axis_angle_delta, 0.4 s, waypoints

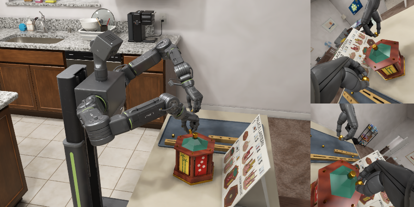R 532 -196 249, 8 7 -99, 76 64 11, 9, tips 12 27 105, 20 48 106, 5 49 105, -8 35 48, -18 34 44. L 517 -4 250, 0 0 -100, -77 64 0, 10, tips 13 -28 105, 20 -50 105, 5 -50 105, -8 -35 49, -18 -34 45. Base. Camera 691 -1452 979, -22 88 -43, 97 23 -2

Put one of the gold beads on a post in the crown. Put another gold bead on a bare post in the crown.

right position: -0.1 0.0 0.0; rotation: -0.93 -0.37 0.05 0.1; gripper: 0.0; thumb: 0.0 0.9 -0.2; index: -0.1 -0.4 -0.1; middle: 0.0 -0.4 -0.2; ring: 0.0 0.0 0.1; little: 0.0 0.0 0.0
left position: 0.0 0.0 0.0; rotation: 0.86 0.50 -0.07 0.1; gripper: 0.0; thumb: 0.0 -0.6 -0.2; index: 0.0 0.4 -0.1; middle: 0.1 0.3 -0.1; little: 0.1 -0.1 0.0
base: 1.6 -5.5 -0.1
